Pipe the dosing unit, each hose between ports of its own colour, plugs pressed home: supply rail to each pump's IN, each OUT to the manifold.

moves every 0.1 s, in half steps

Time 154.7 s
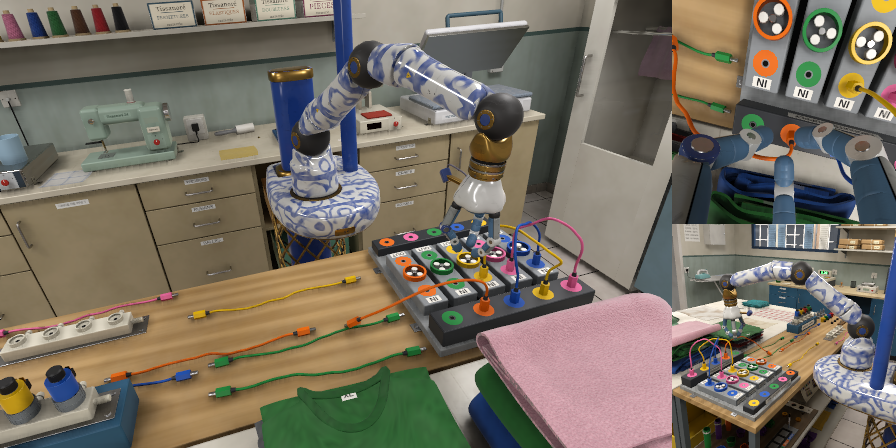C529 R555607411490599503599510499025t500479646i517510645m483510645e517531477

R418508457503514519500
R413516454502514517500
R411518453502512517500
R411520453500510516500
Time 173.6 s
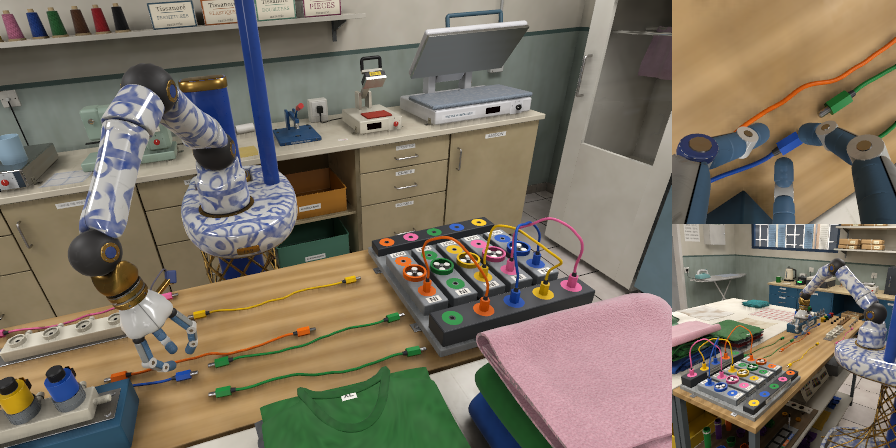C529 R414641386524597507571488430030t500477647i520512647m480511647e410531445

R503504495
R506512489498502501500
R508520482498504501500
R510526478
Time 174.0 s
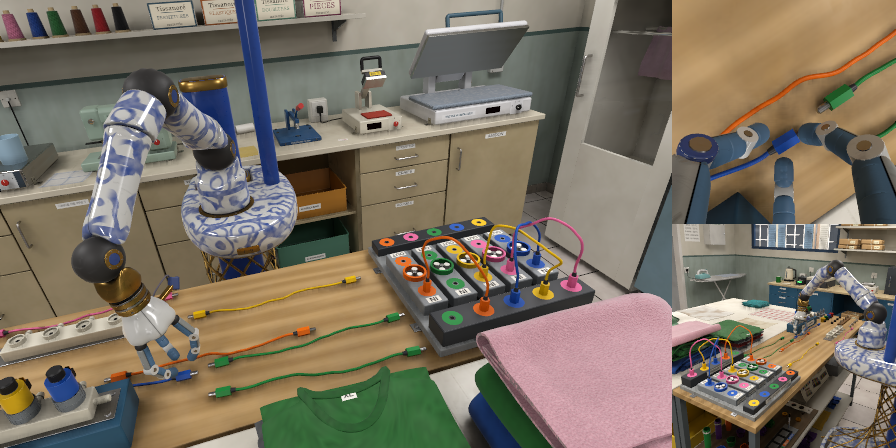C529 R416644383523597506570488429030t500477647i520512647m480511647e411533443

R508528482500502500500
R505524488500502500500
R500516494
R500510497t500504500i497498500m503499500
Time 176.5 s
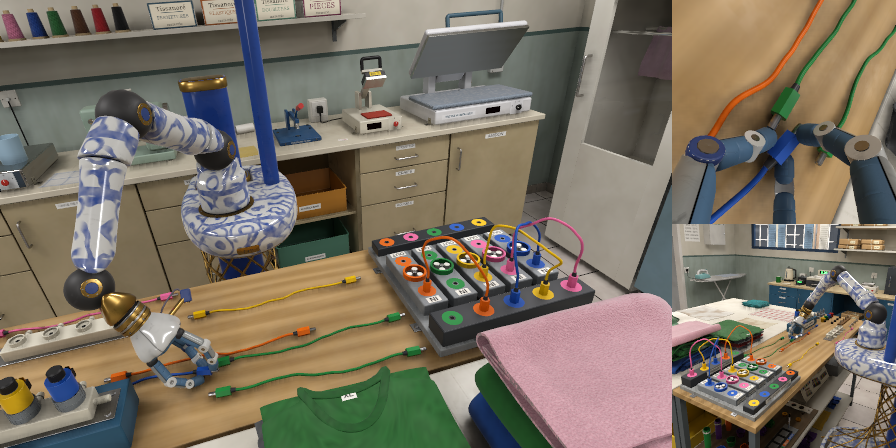C529 R427649382562578498537469412020t500484645i518510646m485509646e395542439

R507508502499500459500
R507506502498500462500
R508506501498500464500
R506506500499500472500
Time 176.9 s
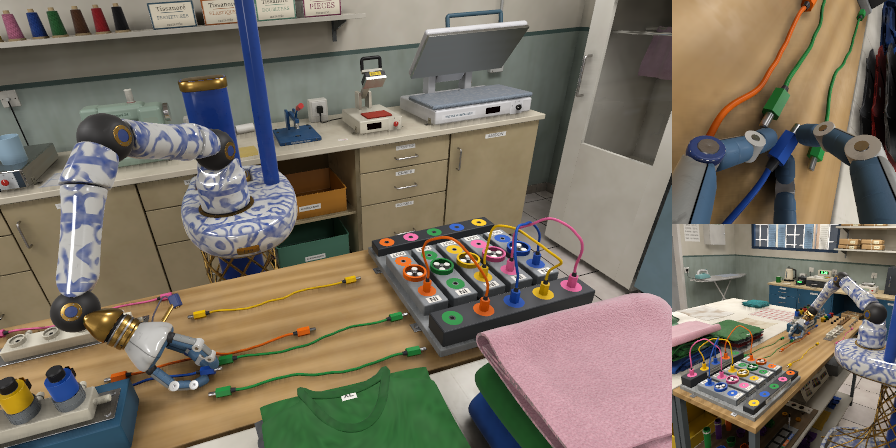C529 R428649382580559498527460413019t500485645i518510646m486510646e384552438

R503504500499500480500
hold
hold
Rt500502499i495497498m502495498
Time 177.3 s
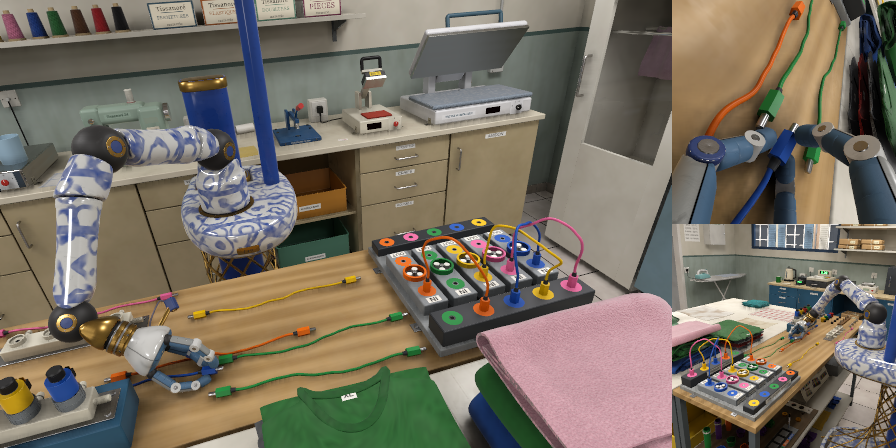C529 R429649382585552498524457413019t500484645i517510646m486509646e381556438

Rt500513494i481489490m516487490
Rt500517491i477487485m521485485
R501500502t500518490i480489487m520485485
R501496502t500518490m520485485
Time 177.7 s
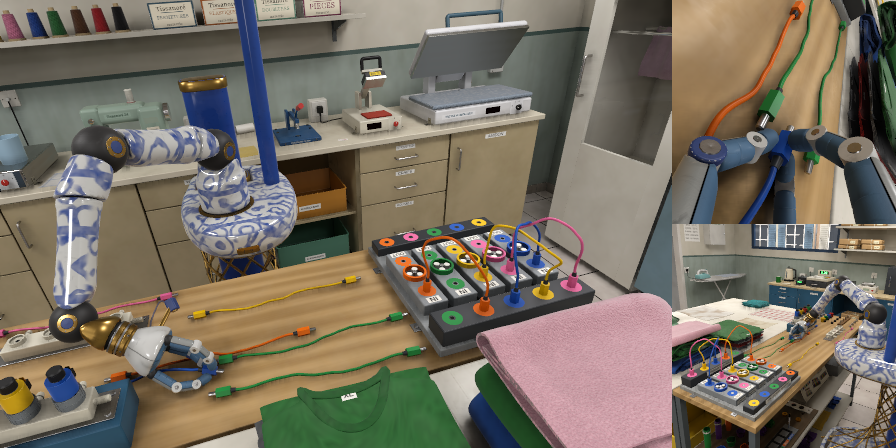C529 R429649382585552498524457413011t500486645i511506644m489507644e381556438

R501486502t500519490i480489487
R500472500t500520489i480488486m522484484
R500460500t500520488i479487485m522484483
R500454500t500521487i478487484m523483482
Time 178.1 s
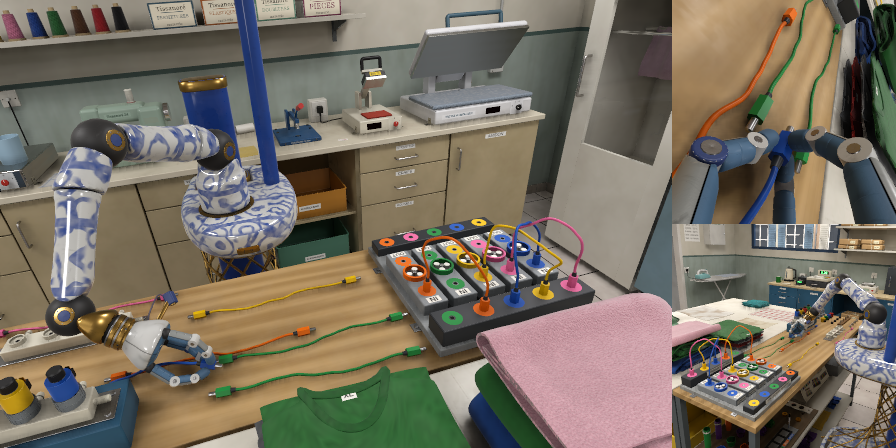C529 R429644382585552497524457413010t500487645i511506644m489507644e381553439

R500460500i478486483m524482481
R500472500t500522486i477486482m525482480
hold
R500496500
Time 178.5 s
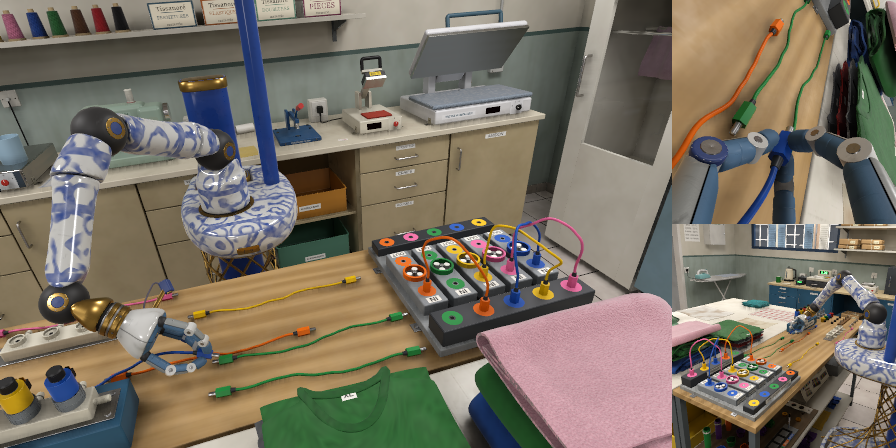C529 R429638382585552498524457413010t500487645i511506644m489507644e382548441

hold
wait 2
Rm524481480 B499505500
B498514500
B496525500
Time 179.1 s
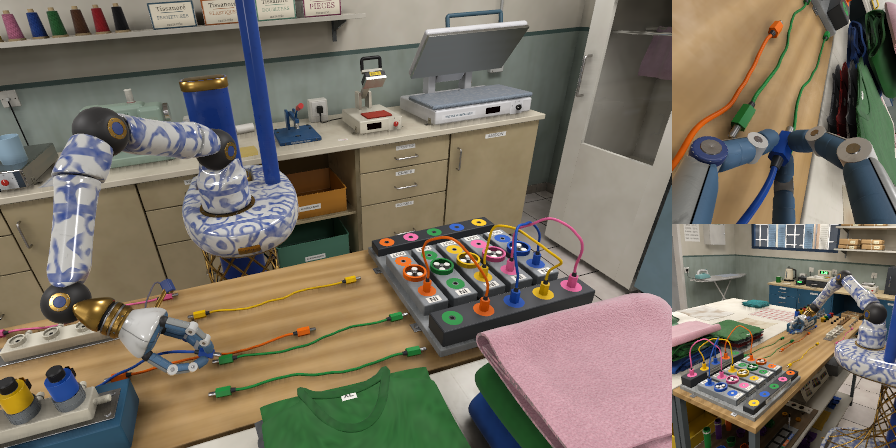C529 R430638383585552498524457413010t500487645i510506644m488506644e384548442

B495534499
B494542499
B493547499
B492550499
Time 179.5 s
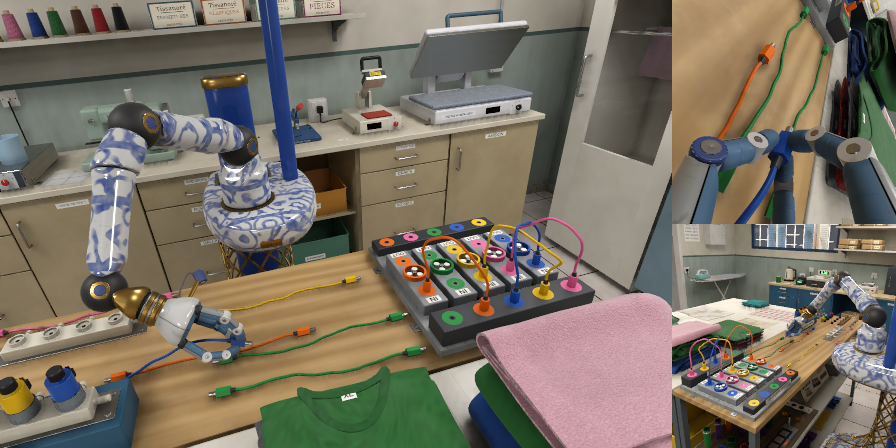C529 R446638389585552498524457413010t500487645i510506644m488506644e399548449

B492550499
Rt499523486i478485483m523481481 B492550499
B493546500
B494540500
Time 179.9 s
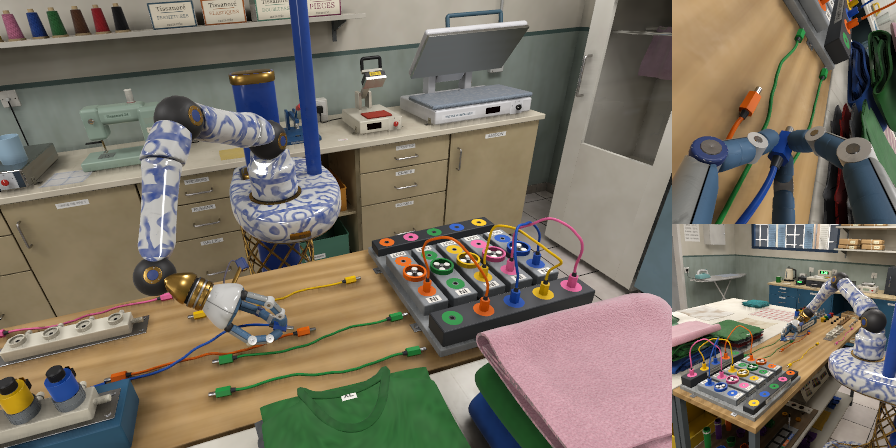C529 R464638398585552497523457413010t500487645i510506644m488506644e418548457

B495532500
B496523499
Rt499523485i479485483 B498512499
hold
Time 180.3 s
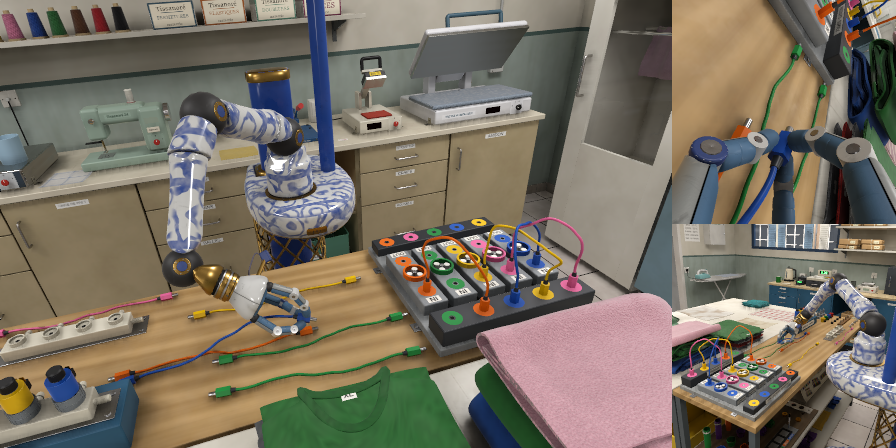C529 R474638403585552497523457413010t500487645i510506644m488506644e427548462

hold
hold
hold
Rt499524485m523480481
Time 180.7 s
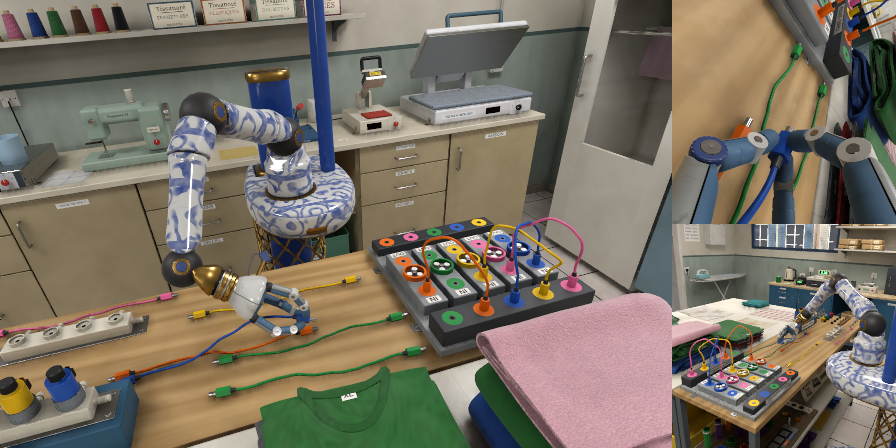C529 R473638403585552497523457413010t500487645i510506644m488506644e427548462

hold
R502498506500500503500
R509496516497500508500
R520492533496498517500t499524484i480485484
R533488551494498529500
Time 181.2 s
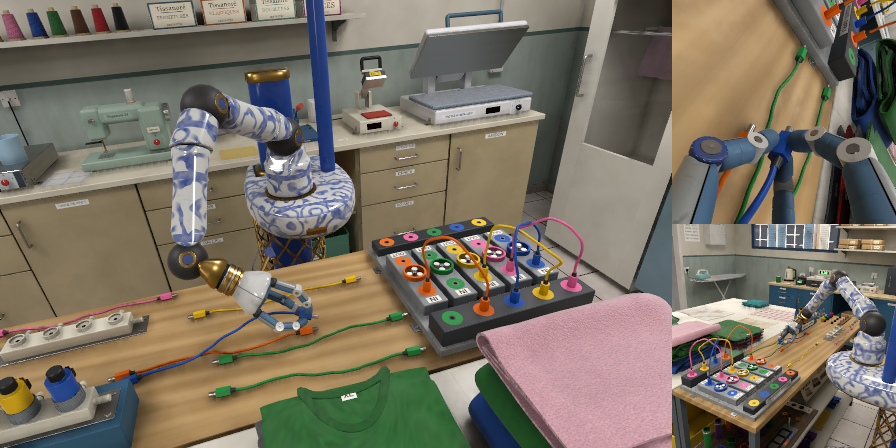C529 R475638406582557496526457414010t500487645i510506644m488506644e429543464

R544484565492496536500t499526482i478484482m525479478
R547482576490494540500t499529479i475482478m528478474
R548482577493494543500t499531476i471481473m532476469
R548482577493494543500t499533475i470480471m533476467
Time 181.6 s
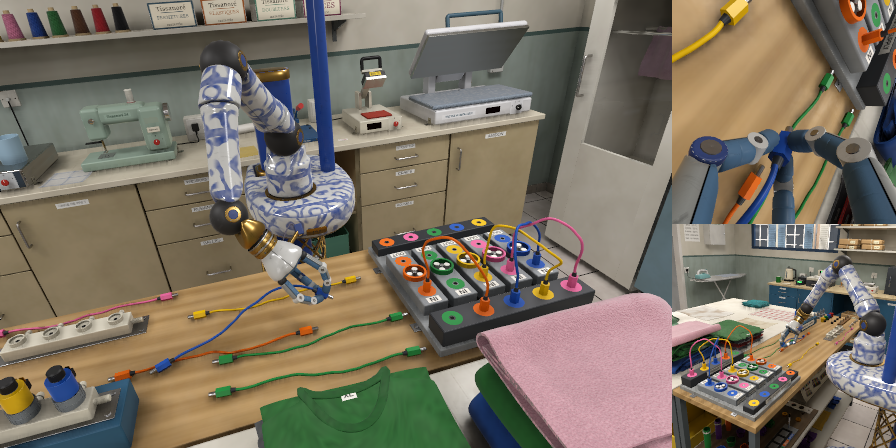C529 R483635419566575494538460417009t500487644i510506644m488506644e442523475

R550482576494494542500t499532475
R548482577494494542500t499531476
R550484576495492544500
R551484577495492544500
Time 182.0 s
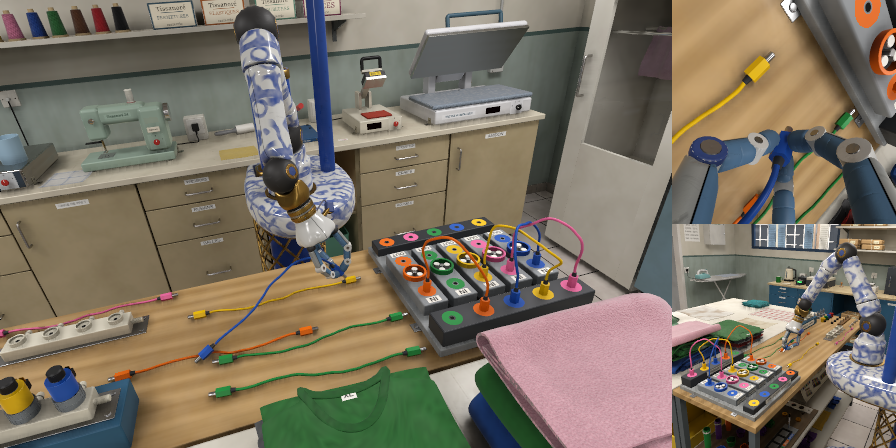C529 R494632437538592492554471421009t500487644i510506644m488506644e459510490

R553484576498492544500
R553486576498492544500
R553486576498492544500
R551486575500492543500
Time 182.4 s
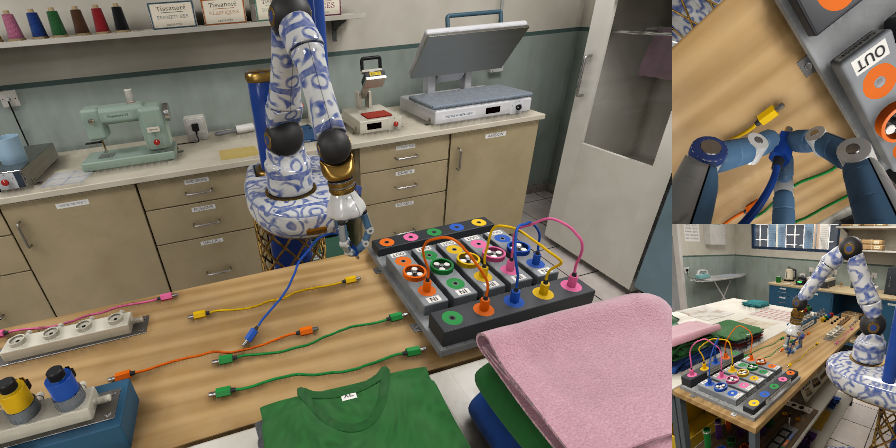C529 R504630453509599491565487425009t500487644i510506644m488506644e476505506

R550486573501492544500
R550486573500492545500
R553488570500494543500
R559492565500496534500t499531476i471480472m532475467
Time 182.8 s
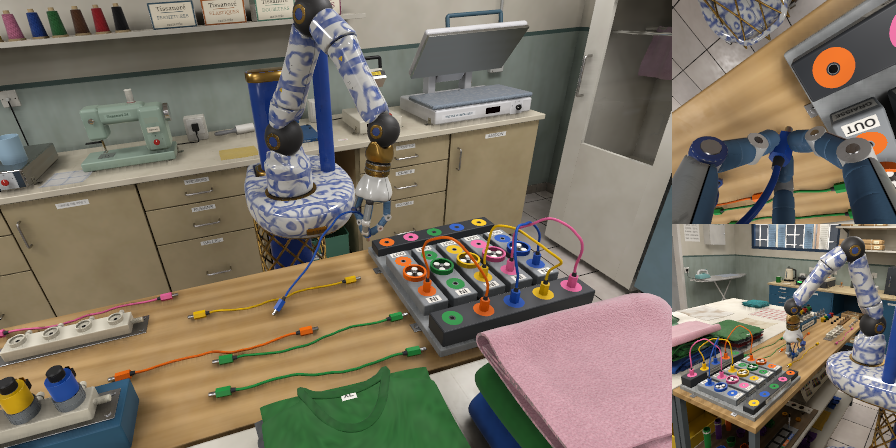C529 R513627468479597490570507429009t500487644i510506644m488506644e488506515

R567494553503496524500
R578498541t499530478i473481475m531476470
R584500530501500504500t499527481i476482479m528477474
R586500526t499523485i482485486m522479481
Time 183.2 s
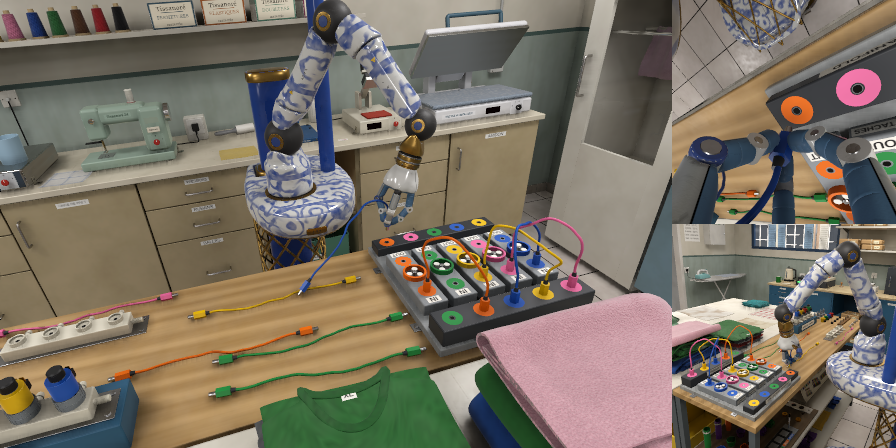C529 R529626477468594490569516430009t500487644i510506644m488506644e499511517

R588500525t499525483
R588500525t499525483
R586500523t499525483
R586500523t499525483
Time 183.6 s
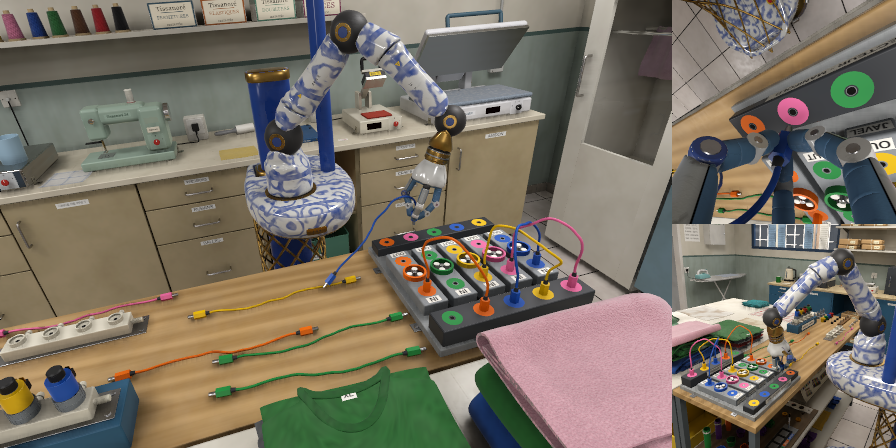C529 R547626482468594490569516430010t500487644i511506644m488506644e509518517

R586502526t499525483
R588502525t499525483
R586502523t499525483
R581506523t499528480i478483482m526477476
